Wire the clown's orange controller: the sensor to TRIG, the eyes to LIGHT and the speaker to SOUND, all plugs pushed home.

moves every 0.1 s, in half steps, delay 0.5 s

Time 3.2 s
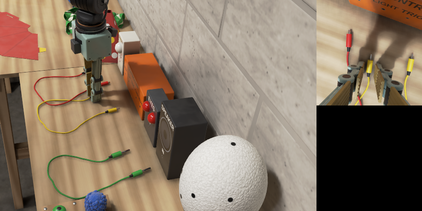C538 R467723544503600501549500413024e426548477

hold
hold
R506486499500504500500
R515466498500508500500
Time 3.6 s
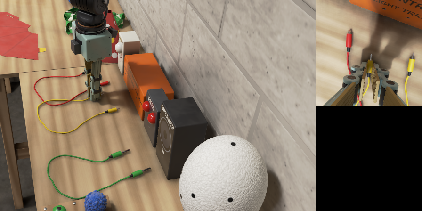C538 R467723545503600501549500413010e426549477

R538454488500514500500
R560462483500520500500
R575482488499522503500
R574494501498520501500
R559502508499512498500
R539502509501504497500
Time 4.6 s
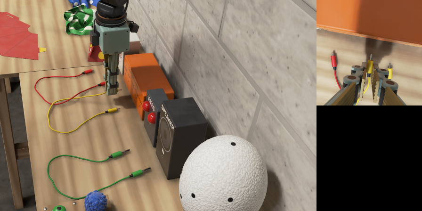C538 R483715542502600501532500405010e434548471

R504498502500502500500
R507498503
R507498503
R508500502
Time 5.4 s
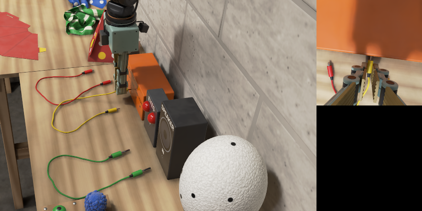C538 R489715544503600501529500404010e437550471

R520500506501500494500
R521500508
R518500505
hold
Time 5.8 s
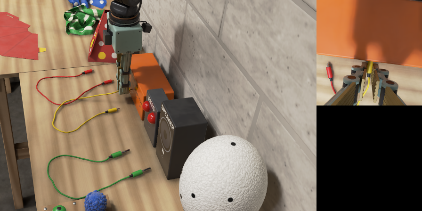C538 R491715544503600501530500404010e438552471

R516500507
hold
hold
R512500504502500499500
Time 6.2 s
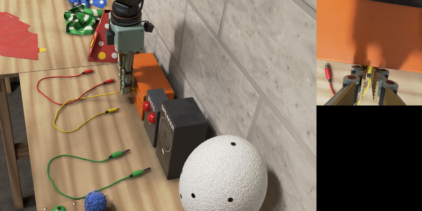C538 R492715545504600501530500405010e438553471

R508500502
R503500501
R499500498
R499498498
hold
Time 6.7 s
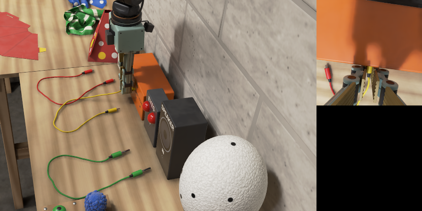C538 R492715545504600501530500405010e438553471

hold
R499498498498502501523
hold
R499500498500500500500
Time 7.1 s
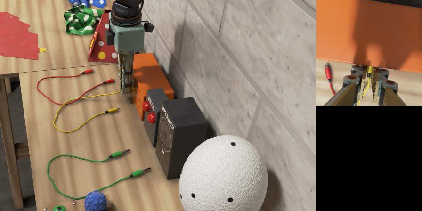C538 R492715545504600502530501405010e438552471

hold
R500500500
hold
hold
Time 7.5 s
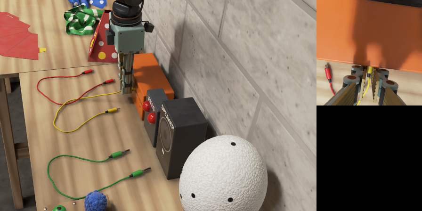C538 R492715545503600501529500404014e438553471

hold
R485482502500496500500
R468466509500488500500
R451460531500480500500
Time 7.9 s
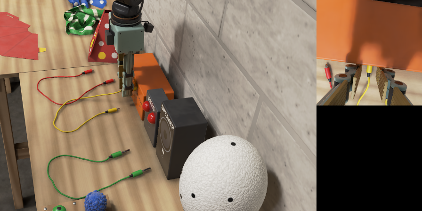C538 R492715545503600501530500405033e438552471

R446474557498474501500
R451492576497470499500
R457508579500472500500
R469524564500478500500
R481528541501484502500
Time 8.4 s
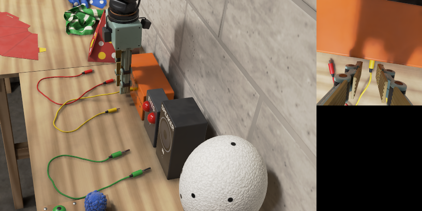C538 R489711546503600502534501406033e436549471

R491518520
hold
hold
R500500500
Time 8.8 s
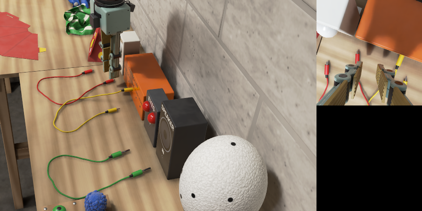C538 R478708560503600501552499415033e428552478

R500504500
R500518500
R500536500500500500490
R500546500
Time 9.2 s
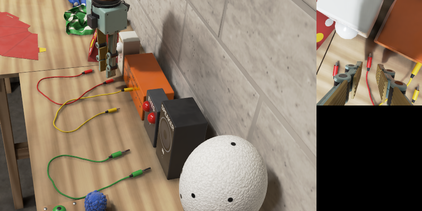C538 R475712566503600501558499419033e427558481

R500544500
R500534500
R500522500
R500510500
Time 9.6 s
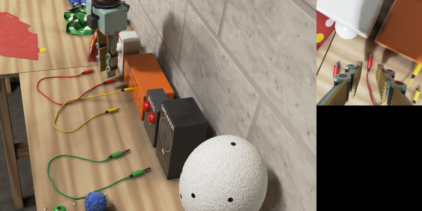C538 R475713566503600502558500419034e427559481

R500506500
R500506500502500499490
R500506500502500499490
R500506500500500500490
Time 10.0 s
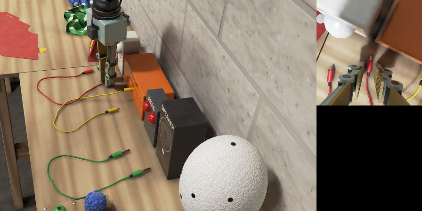C538 R475722566502600502558500419023e428565483

R500506500500500500490
R500504500500500500486
hold
hold
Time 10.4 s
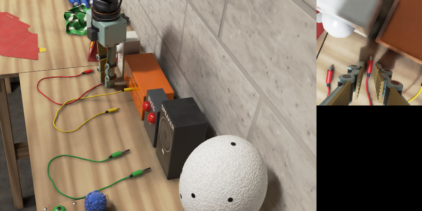C538 R475723566503600502558500419023e428565484

hold
hold
hold
R500488500500504500500
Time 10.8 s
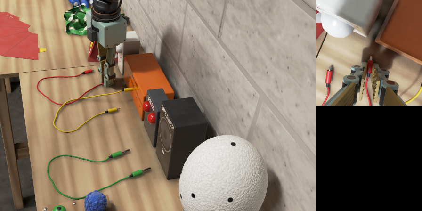C538 R476723566503600502558500419011e428565484

R501468497500508500500
R502446492500516500500
R503438482500522500500
R509456459498526501500
R518482439498526501500
R530512450499524503500
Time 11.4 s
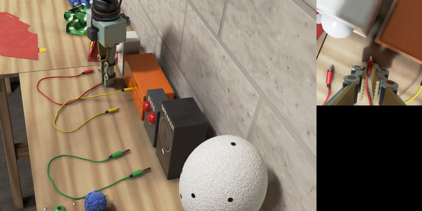C538 R476722566503600502556500417010e428564483

R536522475498522504500
R534522498
R527510505497504499500
R517498504
